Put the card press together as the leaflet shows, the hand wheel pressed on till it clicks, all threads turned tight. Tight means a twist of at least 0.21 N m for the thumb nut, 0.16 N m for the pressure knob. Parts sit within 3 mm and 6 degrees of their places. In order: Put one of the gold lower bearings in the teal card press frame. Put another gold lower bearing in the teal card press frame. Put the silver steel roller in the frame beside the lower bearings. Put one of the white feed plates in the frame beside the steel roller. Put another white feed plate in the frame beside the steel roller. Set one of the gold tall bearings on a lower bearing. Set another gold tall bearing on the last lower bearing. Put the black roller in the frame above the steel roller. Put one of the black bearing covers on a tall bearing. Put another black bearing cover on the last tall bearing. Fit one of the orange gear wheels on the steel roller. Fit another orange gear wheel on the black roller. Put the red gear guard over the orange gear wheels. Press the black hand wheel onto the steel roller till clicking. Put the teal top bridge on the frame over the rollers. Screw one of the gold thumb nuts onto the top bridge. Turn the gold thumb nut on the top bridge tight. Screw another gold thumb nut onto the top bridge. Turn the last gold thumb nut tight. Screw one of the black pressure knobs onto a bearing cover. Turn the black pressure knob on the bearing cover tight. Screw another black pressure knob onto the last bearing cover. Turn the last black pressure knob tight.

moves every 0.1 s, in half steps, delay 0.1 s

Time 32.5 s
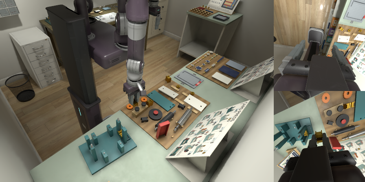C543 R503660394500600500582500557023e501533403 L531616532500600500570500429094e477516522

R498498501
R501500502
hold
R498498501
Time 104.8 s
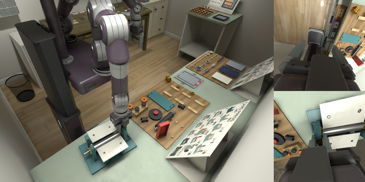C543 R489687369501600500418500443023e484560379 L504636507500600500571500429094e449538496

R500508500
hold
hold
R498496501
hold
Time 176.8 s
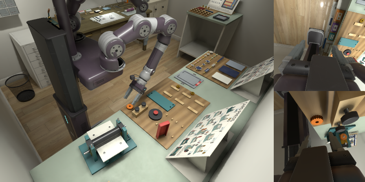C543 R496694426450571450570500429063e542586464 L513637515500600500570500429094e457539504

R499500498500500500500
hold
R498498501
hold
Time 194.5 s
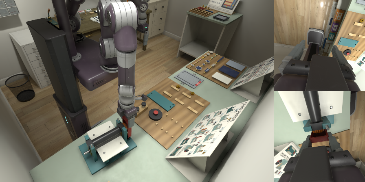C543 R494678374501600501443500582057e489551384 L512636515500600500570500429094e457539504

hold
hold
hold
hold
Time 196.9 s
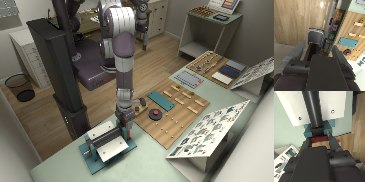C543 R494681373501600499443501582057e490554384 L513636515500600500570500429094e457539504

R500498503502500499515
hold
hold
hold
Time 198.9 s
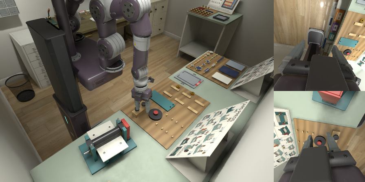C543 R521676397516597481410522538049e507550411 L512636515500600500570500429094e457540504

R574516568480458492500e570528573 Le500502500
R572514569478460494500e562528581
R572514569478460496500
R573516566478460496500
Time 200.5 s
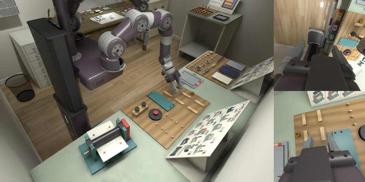C543 R581690450549571449428500430049e536581468 L513637515500600500570500429094e456540504

hold
R497498500
hold
B494500500
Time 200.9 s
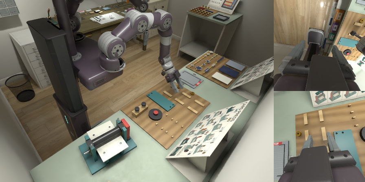C543 R581690450550571450429500430049e536582469 L513637515500600500570500429094e456540504

B482500500
B469500500
B457500500
B447500500
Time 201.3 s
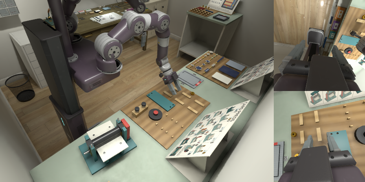C543 R573690441550571449429500430049e527581459 L504637506500600500570500429094e447539494

B443500500
B441500500
B440500500
B444500500
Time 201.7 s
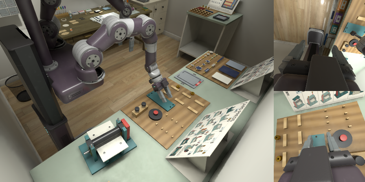C543 R551690420550571450429500430049e508582441 L483637486500600500570500429094e429540477

B454500499
B463500499
B475500500
B489500500
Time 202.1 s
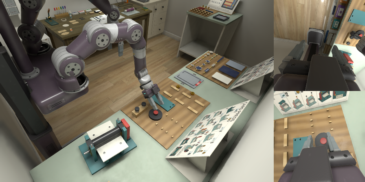C543 R540689409550571450429501430049e496582430 L472636475501600500570500429094e417540465

hold
hold
hold
hold
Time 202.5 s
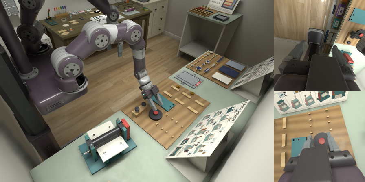C543 R542690411550571449429500430049e496582429 L473637476500600500570500429094e417540465

hold
R492522496
R492548496
R493550498
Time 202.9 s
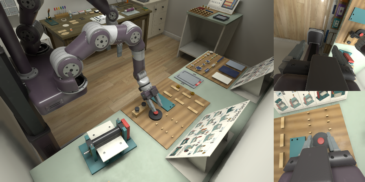C543 R540696409550570449428500430049e497587430 L472637475500600500570500429094e416540464

R497536500 L500500503
R497526500
R494520499
R496510501
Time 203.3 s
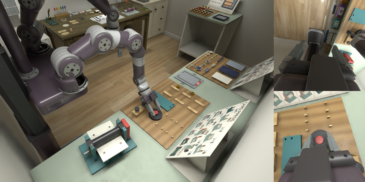C543 R540703409550570449429500430049e497594430 L473637476500600500570500429094e416540465

R498500501
hold
hold
R497498500500500500460
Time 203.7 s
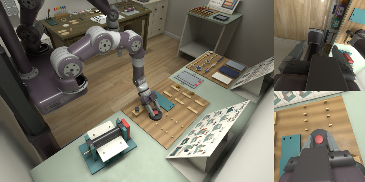C543 R540703409550571450429500430049e497594430 L473637476500600500570500429094e416540465

R497498500500500500460
R497498500500500500468
hold
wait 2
R497454500501500502500
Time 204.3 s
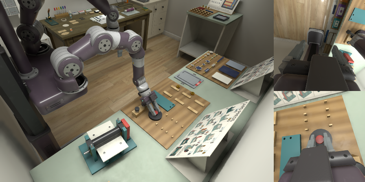C543 R540703410550571450429501430029e497594430 L473637476500600500570500429094e416540465

R496418498506502501500
R496432498520508500500
R496466498534514500500
R499490498543516501500
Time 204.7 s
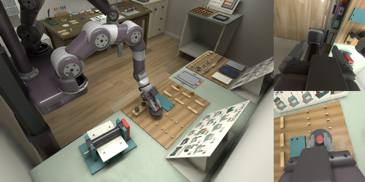C543 R540690409547578459425511435029e497578424 L472637476500600500570500429094e416540465

R499504498546516501500
R499506498546516501500
R497504500546516501500
R496504501545516504500
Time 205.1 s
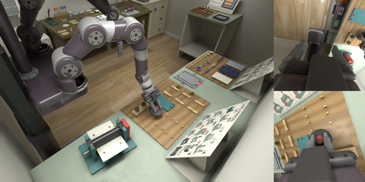C543 R540692409543588479419528449029e497574413 L473637476500600500570500429094e416540465

R496504498542516507500
R496502498538516507500
R497502500530514508500
R498502497528512507500
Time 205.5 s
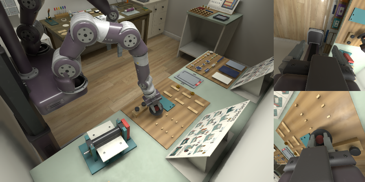C543 R540694410538593502412537469029e490576401 L473637476500600500570500429094e416540465

R496502498531514509500e429552450 Le500498500
R496498501540516511500e457542455 Le503498500
R501498504544516510500e491530460 Le503498500
R502498503544516510500e512520462
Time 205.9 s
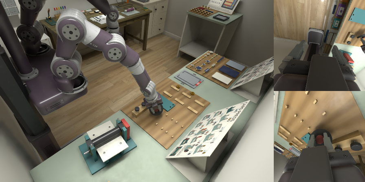C543 R539695409532592522407534489029e481585391 L472637476500600500570500429094e417539465

R500500500542516514500
R499500498540516518500e534518465
R499498498540516521500
R496498498540516521500
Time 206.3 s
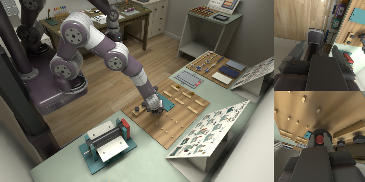C543 R539696410523584549403519513029e487589383 L473637476500600500570500429094e417539465

R496500498539514519500
R498500497535512517500
R498510497524510512500
R497520500512506506500
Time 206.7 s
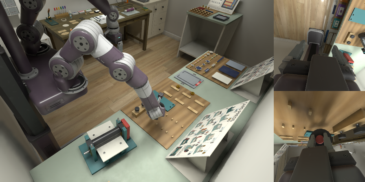C543 R539697409519573566403503524029e491597377 L473637476500600500570500429094e417539465

R497516500
R497504500
R496498501500500500500
hold
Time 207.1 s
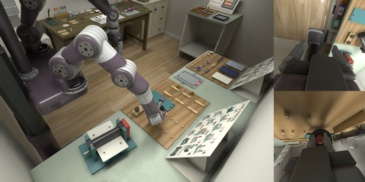C543 R539700409519571568403500526029e492600376 L473637476500600500570500429094e417539465

R497498500
R499500498
R497502500
R497504500
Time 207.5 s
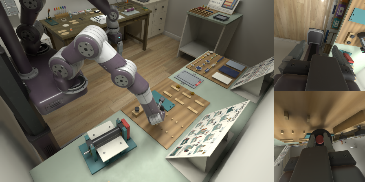C543 R539700409518571568403500526029e492600376 L473637476500600500570500429094e417539465

R498504501
hold
R497498500
hold
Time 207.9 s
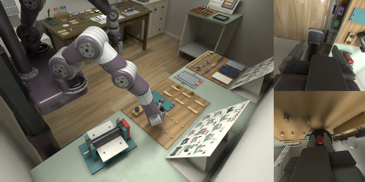C543 R539702409518571568403500526029e492601376 L473637476500600500570500429094e417539465

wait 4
R497496500502500499500
hold
hold
R496498501500500500530
hold
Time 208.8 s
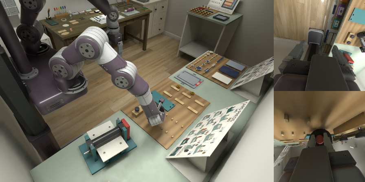C543 R539701409519571568403500526029e492601376 L473637476500600500570500429094e417539465

R497496500
hold
R497498500500500500520
R495498494496500501500 Le499506498
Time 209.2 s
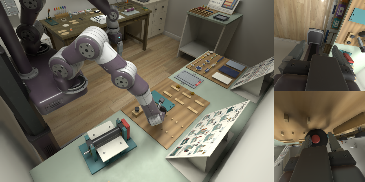C543 R539701409519571568403500526074e492601376 L473637476500600500570500429094e417539465

R495496486490500503500
R495496489479500505500
R494496495469500508500
R493496498462500513500
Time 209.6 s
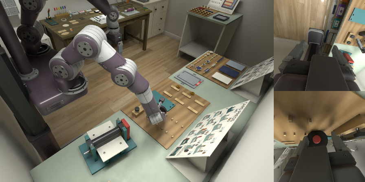C543 R538701407516581557403500526079e492596379 L473637476500600500570500429094e417540465

R494496499458500513500
R496498498457500512500
R496498498457500512500
R496498498457500512500
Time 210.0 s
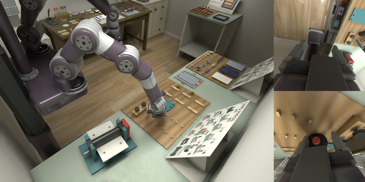C543 R538701406509594533404500526079e497586389 L473637476500600500570500429094e417540465

R496498498458500513500
R497498500463500510500
R497498500470500507500
R497496500482500503500
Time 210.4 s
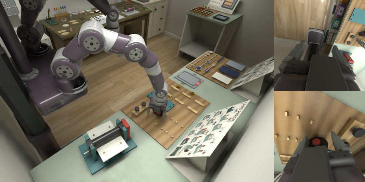C543 R538701406500600503404500526079e502583398 L473637476500600500570500429094e417540465

R499496498493500500500
R496498498
hold
R497498500500502500474
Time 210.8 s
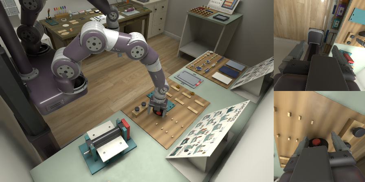C543 R538701406500600500404500526079e502583400 L473637476500600500570500429094e417540465

R507500502500510500500
R517500503500516500500
R518500507500514500500
R511500512500510500500
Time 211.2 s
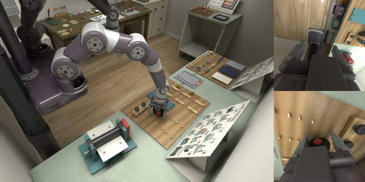C543 R541701407500600500406500534056e503585400 L473637476500600500570500429094e417540465

R507498510
hold
hold
R497496500500500500460
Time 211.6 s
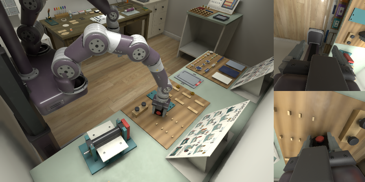C543 R543701408500600500407500537053e504586401 L473637476500600500570500429094e417540465

R497496500500500500460
R497498500500500500460
R497498500500500500490
R497498500499500498490
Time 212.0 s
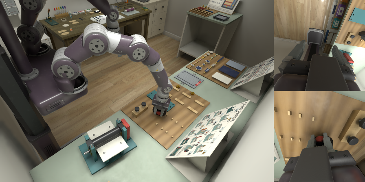C543 R543701408500600500407500537029e504586401 L473637476500600500570500429094e417540465

R497498500499500498490
hold
hold
hold
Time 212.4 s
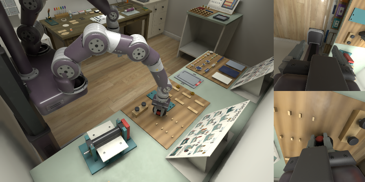C543 R543701408500600500407500537029e504586401 L473637476500600500570500429094e417540465

hold
R484462495501502502500
R466426490504504502500
R440424482505508504500
R417440474505512506500
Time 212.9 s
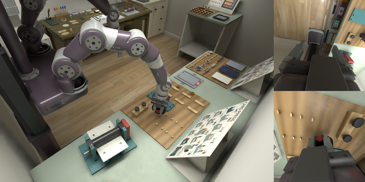C543 R538692407500600502408499539029e499573398 L473637476500600500570500429094e417540465

R407448471506512508500
R408448473506512508500
R408448473506512508500
R407450471506512508500
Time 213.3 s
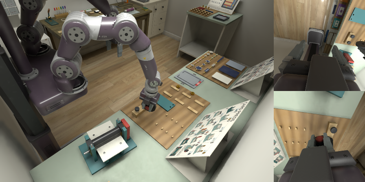C543 R518680400496600507412493548029e488558392 L473637476500600500570500429094e417540465

R407450471506512508500
R407448471506512508500
R406448472506512508500
R407450471506512508500
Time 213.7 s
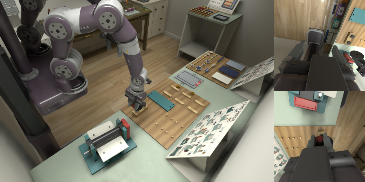C543 R499669394492599512418487555029e474546386 L473637476500600500570500429094e417540465

R408454468506512508500e447452472 Le502500499
R407458461507512510500e461452467 Le500502500
R414468446507512510500e477462458 Le499504498
R420480435504512509500
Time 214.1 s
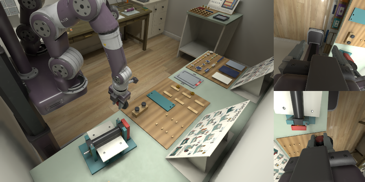C543 R477659384488597520425478562029e463536379 L473637476500600500570500429094e417540465

R425490424503512510500
R431496419503510510500
R432498416501510512500
R432498416501510512500
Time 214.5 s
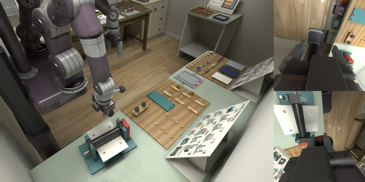C543 R464658368485596525431472567029e457536365 L473637476500600500570500429094e416540465

R433498418501510512500
R432498416501510512500
R433498415503510510500
R434500417503510510500
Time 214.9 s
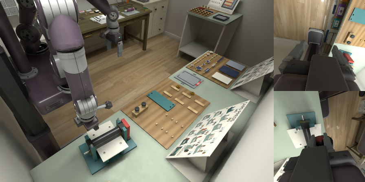C543 R448658348481593530441464572029e449538352 L473637476500600500570500429094e416540465

R439520423503510510500e478530429 Le500502500
R447544434501508509500
R467572458500504507500
R486590481
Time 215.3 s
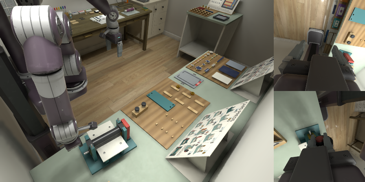C543 R437668334477591535448459575029e445549336 L472636475500600500570500429094e416540465

R496584495
R498568501
R500538503
hold
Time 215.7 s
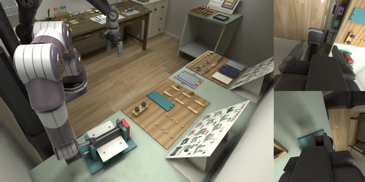C543 R437682334477591534448459575029e447561329 L473637475500600500570500429094e416540465

hold
hold
hold
hold
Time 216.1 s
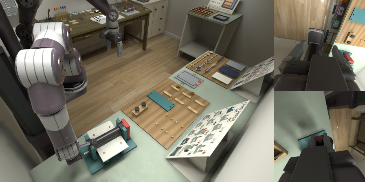C543 R437682334477591533448459575029e447561329 L472637475500600500570500429094e416540465

R500500500
hold
hold
R500498503
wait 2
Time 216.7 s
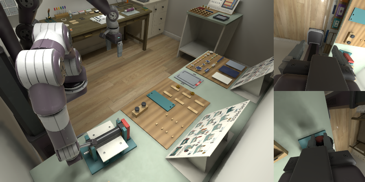C543 R437683334477591534448459575029e447562329 L472637475500600500570500429094e416540465

R502520503
R506540505
R506546505
R506544505
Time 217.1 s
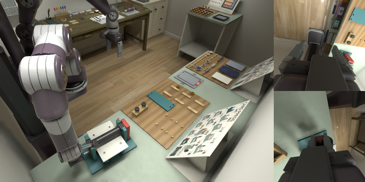C543 R438690335477591534448459575029e449569326 L472637475500600500570500429094e416540465

R504536505
R502526503
R501512502
R498502501499500498500
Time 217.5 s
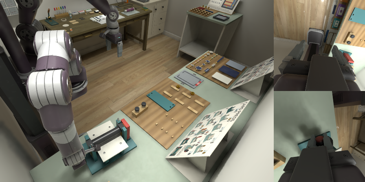C543 R439696335477591534448459575029e450574324 L472637475500600500570500429094e416540465

R498498501
hold
hold
R502498503
R505498506
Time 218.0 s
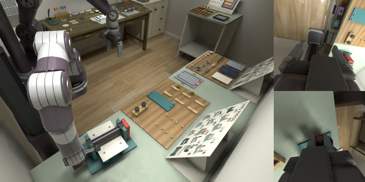C543 R439697335477591533448460575029e450574324 L472637475500600500570500429094e416540465

R507498510
R507498510
R509498509
R509498509
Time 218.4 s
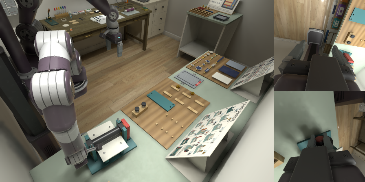C543 R441697337477592533448460575029e452574325 L472637475500600500570500429094e416540465

R508498507
R508498507
R507498510
R509498509
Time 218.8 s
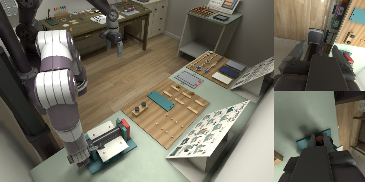C543 R443697338477591533448460575029e454574326 L472637475500600500570500429094e416540465

R508498507
R508498507
hold
hold
